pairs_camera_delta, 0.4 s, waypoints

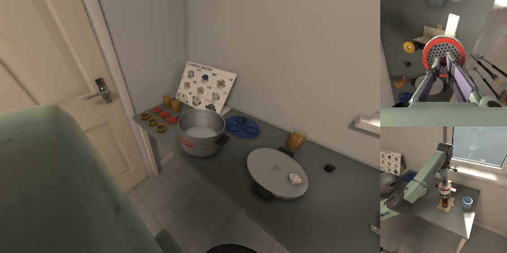R 633 165 190, 0 76 65, -52 55 -65, 11. Base. Camera 547, 0 -76 -65

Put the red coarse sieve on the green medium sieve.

position x=+0 y=+13 z=+12 grip=-11 | base forward=+0 left=+0 turn_left=+0.0
